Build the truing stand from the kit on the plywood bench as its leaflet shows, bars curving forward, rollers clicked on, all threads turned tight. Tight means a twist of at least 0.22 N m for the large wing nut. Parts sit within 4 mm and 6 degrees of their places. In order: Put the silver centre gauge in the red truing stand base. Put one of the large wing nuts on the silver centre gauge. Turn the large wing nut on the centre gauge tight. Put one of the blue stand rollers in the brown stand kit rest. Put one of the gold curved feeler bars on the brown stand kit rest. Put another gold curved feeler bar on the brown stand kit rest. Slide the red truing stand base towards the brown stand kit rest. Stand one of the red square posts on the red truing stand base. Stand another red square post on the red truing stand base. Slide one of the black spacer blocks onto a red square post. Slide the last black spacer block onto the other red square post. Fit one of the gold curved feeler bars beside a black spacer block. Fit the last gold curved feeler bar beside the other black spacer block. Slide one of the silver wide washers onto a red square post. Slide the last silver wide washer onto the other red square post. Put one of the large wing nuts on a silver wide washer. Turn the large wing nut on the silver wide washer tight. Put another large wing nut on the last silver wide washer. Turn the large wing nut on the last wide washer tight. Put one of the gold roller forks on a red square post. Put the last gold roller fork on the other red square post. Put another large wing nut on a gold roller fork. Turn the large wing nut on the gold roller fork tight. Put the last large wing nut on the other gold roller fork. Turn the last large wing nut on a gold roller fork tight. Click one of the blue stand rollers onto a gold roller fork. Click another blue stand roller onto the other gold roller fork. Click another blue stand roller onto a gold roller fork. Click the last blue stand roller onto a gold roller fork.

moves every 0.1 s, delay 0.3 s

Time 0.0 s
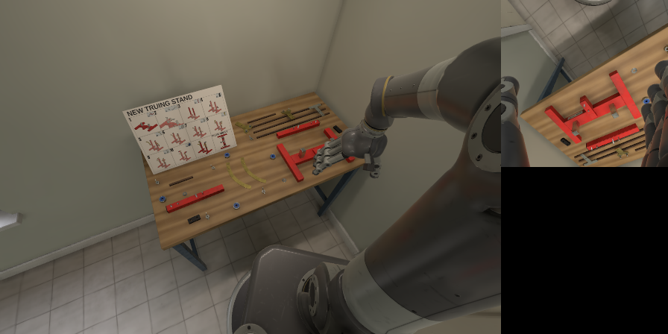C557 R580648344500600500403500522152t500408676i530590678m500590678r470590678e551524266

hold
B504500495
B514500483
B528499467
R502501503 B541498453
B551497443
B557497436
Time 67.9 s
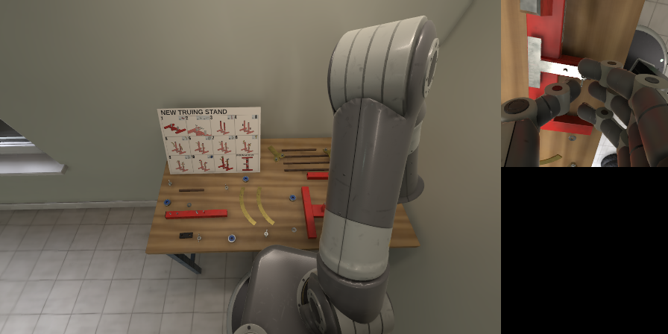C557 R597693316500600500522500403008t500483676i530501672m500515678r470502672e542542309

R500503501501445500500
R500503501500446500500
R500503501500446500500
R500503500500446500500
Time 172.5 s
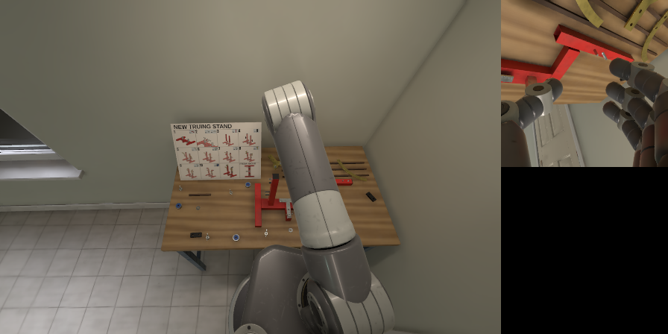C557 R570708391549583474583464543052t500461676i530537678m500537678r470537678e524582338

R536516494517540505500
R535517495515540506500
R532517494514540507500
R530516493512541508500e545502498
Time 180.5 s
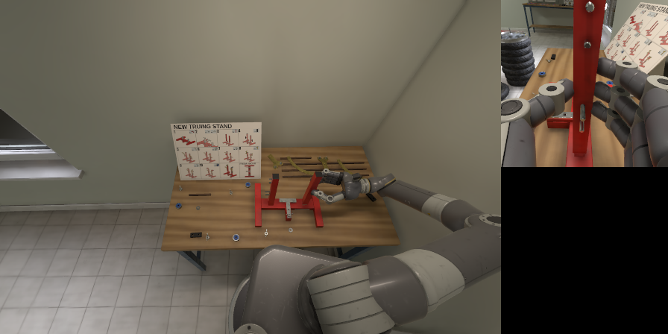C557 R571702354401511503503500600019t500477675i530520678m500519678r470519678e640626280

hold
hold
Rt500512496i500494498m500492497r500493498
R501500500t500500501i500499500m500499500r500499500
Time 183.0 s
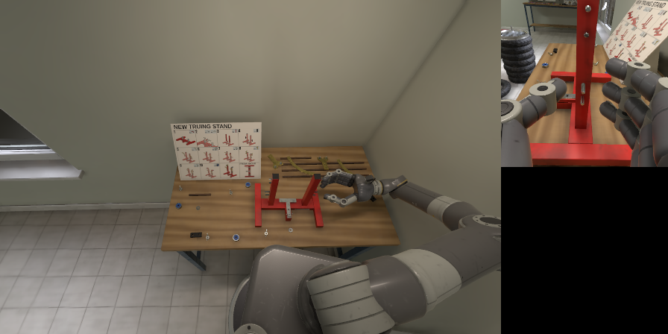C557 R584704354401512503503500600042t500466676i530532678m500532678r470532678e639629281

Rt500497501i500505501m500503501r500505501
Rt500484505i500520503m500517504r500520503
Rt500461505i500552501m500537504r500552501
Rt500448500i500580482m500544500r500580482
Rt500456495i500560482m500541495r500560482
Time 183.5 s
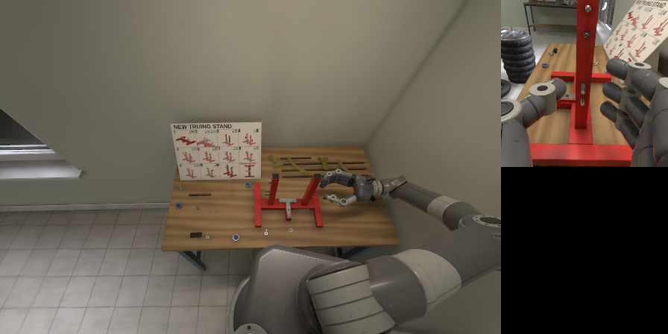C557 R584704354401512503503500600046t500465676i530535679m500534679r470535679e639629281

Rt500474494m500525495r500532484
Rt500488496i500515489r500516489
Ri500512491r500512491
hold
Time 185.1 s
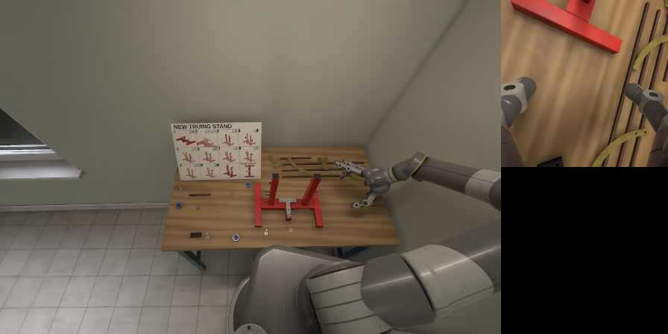C557 R615717361454588514470470591105t500429676i530623659m500558678r470624658e636591277

R552523504502471476500t500510500m500488486
R543522498500472481500t500510500m500489485
R529520495499477486500t500510500m500497493
R515516496499483491500t500510498m500498495
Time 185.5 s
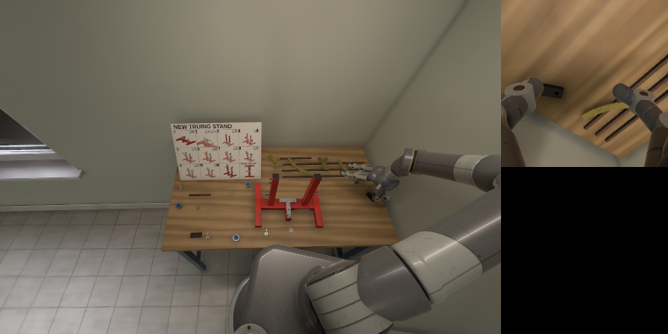C557 R640727366491599513428484567080t500439676i530623659m500542673r470624658e631587289

R506511498499490495500t500512491
R502506498t500512486
Rt500511485
R500500500500500500500t500508496i500501499m500493498r500499500
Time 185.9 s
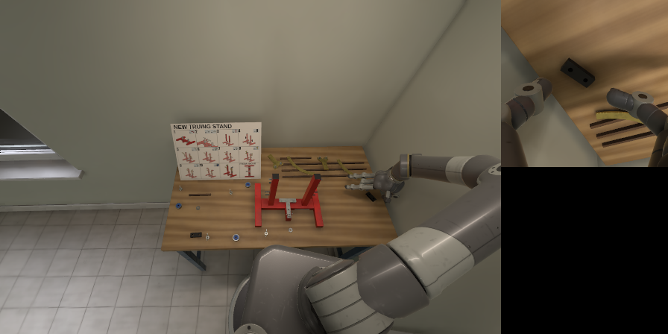C557 R651735365504599511409499541061t500451675i530623659m500535661r470624658e630591294

Rt500497502i500502498m500500501r500501499
Rt500499499m500501501
R496499498498494500500t500501495m500501501
R489496497494483501500t500504495
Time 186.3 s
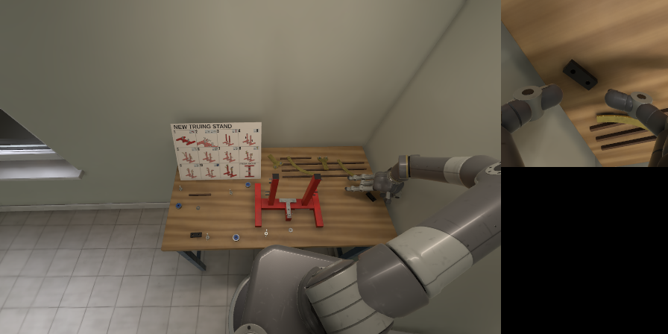C557 R652735365504599511408500539044t500464662i530622659m500531659r470622660e629592295

R486493499491472501500t500499500m500498499r500502498
R488490502490463500500t500502500i500501499m500493497r500499500
R496492505491461500500t500499500i500503497m500498499r500502498
R507500506492464500500t500503498i500501499m500495498r500501499e499515510
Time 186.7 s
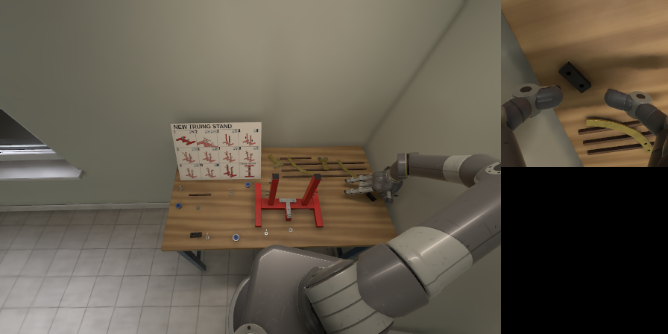C557 R649734364502600506403501523044t500465658i530622659m500532660r470623659e629592295

R513508505493471499500t500499500i500503497m500502501r500505496e499519511
R514511503494480498500t500501499i500502498m500498500r500503497e497517512
R510508502496489498500t500501500i500505496m500504502r500504496
R504503501498496498500
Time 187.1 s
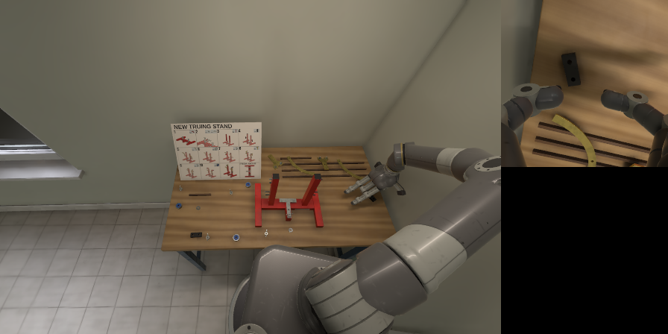C557 R649733366502600494406500467039t500465658i530621660m500528658r470620661e628595299

Ri500504496
hold
hold
R501512498t500507500m500495500
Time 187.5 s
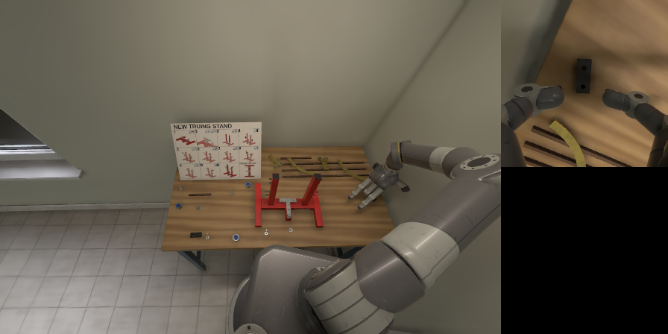C557 R652735366506599490412500453042t500466658i530624658m500531660r470624657e627600303

R501523497
R501524498501500500500m500495500
R502518499t500503500m500495500
R501512498t500502500m500495500
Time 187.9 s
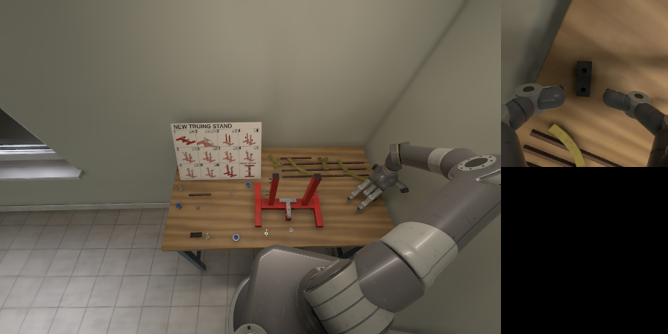C557 R653739365506599489411500454037t500469658i530625657m500529660r470625657e627601304

R500507499t500502500m500495500
Rt500503500m500495500
Rt500504500m500495500
Rt500504500m500495500
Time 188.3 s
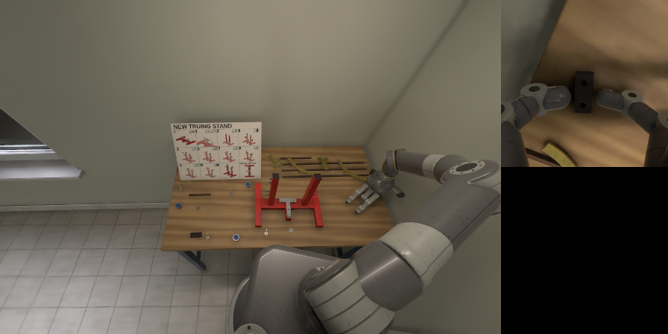C557 R653746365506599490411501454027t500473658i530625657m500523660r470625657e628608305

Rt500504499m500495500
Rt500504499m500495500
Rt500500499i500499501m500498499r500499501
Rt500502498i500496504m500496497r500496504
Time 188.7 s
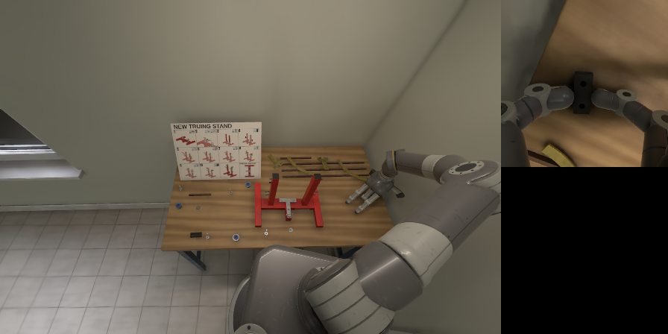C557 R653746365506599491411501454018t500476659i530625657m500517660r470625657e628608305

Rt500504497i500493506m500493495r500493506
Ri500493506r500493506
Rt500505498i500492506m500493497r500493506
R500501500500500500500i500492506r500492506
R500500500i500492506
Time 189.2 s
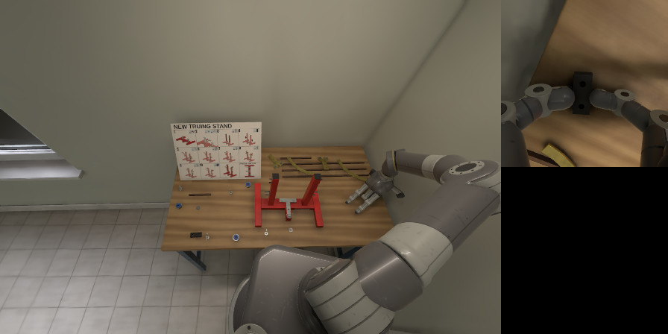C557 R653746365506599491411501454015t500477658i530622660m500516659r470623658e628608304

R501498500i500492505r500492506
R501494500i500492505r500492506
R498490500499502499500i500492505r500492506
R488486499495509500500i500492505r500492505
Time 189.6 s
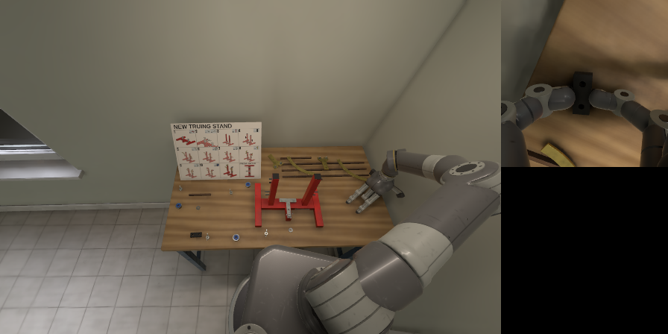C557 R653746365505599490411500454014t500477658i530612667m500515659r470619662e628608304

R474484497490517501500i500494503r500492505
R458485493482525502500i500497501r500492505e480499526
R447487489476530503500i500498500r500492505e476511533
R443489488473532505500i500497501r500493504e475522534
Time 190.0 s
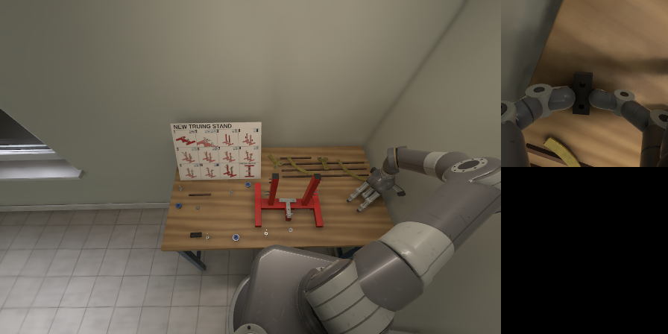C557 R651742365504599487409498459014t500477658i530603673m500515659r470610668e626605306

R446488489472531506500i500496502r500496502e477531530
R450486491472530509500e479538525
R454484493473530512500
R458483496475530514500r500498500
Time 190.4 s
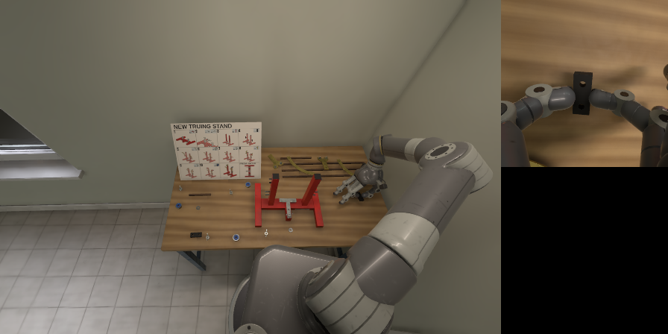C557 R630736360488590459401488502014t500477658i530598675m500515659r470601674e618608317

R461483498477529516500
R463483500478529519500r500497501
R464483501478530521500
R464484502479530523500
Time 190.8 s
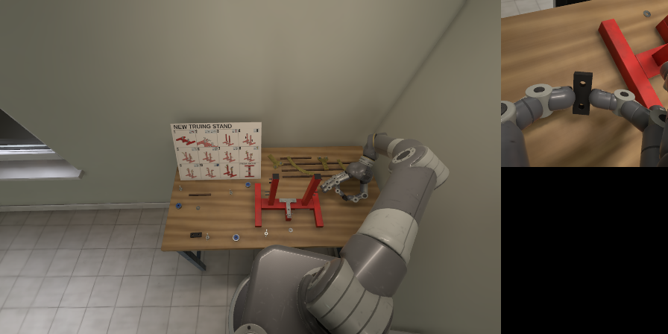C557 R609728356452565441415484551014t500477658i530595676m500515659r470598675e611623325

R465485503481531524500
R469487502483529523500
R474490502486526521500
R481494502490520516500
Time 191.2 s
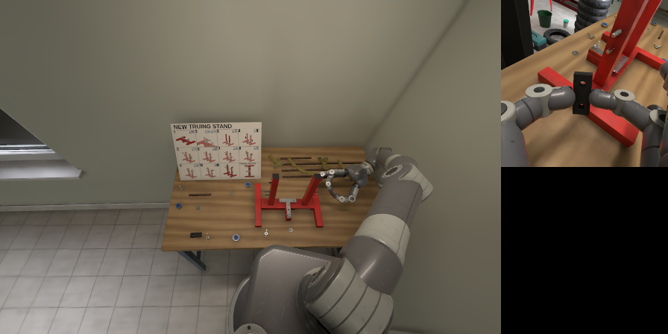C557 R592720358415529456451485586014t500477658i530595676m500515659r470595676e613639321

R488497501493515511500
R493499500496509507500
R497500499498504503500
R499500500499502501500
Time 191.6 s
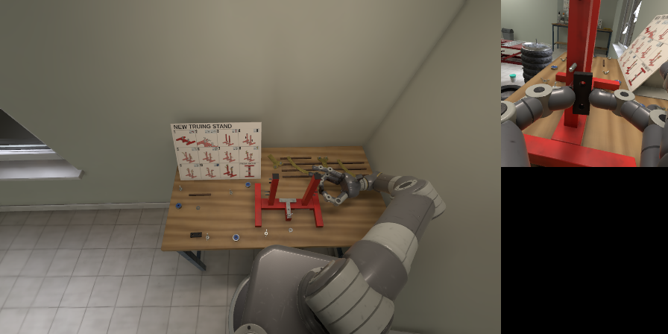C557 R580715360401495488488496599014t500477658i530595676m500515659r470595676e620643312

R500500500
hold
hold
R499500494500499500500e500496501
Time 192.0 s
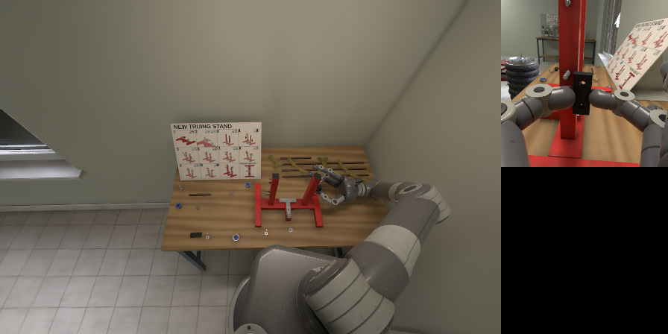C557 R578714360401488497497500600014t500477658i530595676m500515659r470595676e622643309

R498500489e502493500
R497499488500499500500
R498499490
R499500494501499499500
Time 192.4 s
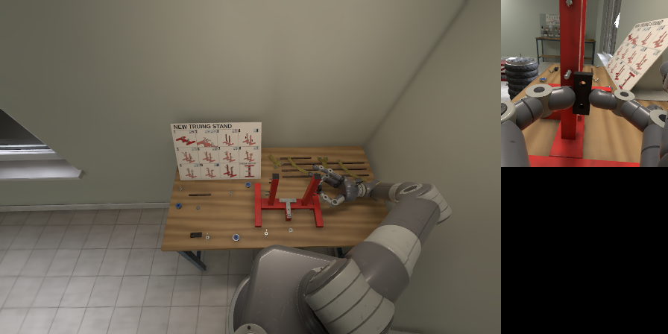C557 R578715359401488497497499600014t500477658i530595676m500515659r470595676e622642309

R498500497
R497500499500499500500
R497500500
R496500500
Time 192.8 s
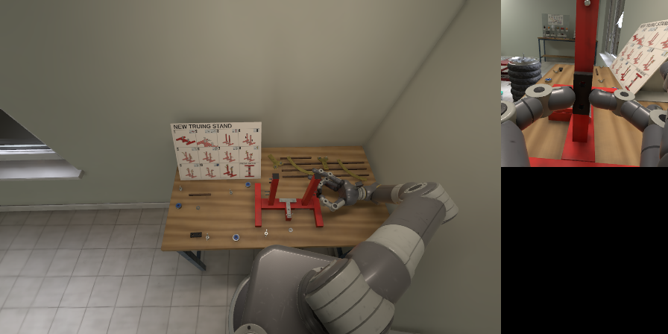C557 R577714355401489496496499600014t500477658i530595676m500515659r470595676e624639309

R496500500
R496500500
R496500500
R497500500
